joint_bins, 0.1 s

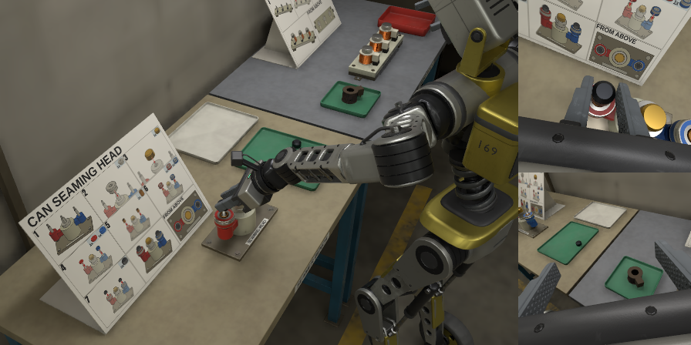R joints 4 59 34 124 -65 75 -31, 373 -266 323, 50 80 -34, 86 -50 9, 110. L joints 50 134 -81 134 -146 28 83, 275 549 154, 62 40 -68, 54 -84 0, 27. Torso joints 435. Base. Camera -478 1060 1004, 59 -48 -65, -64 -77 -1

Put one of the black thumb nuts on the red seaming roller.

128 128 128 128 128 128 128 255 130 126 126 128 126 129 129 1 128 128 128 128
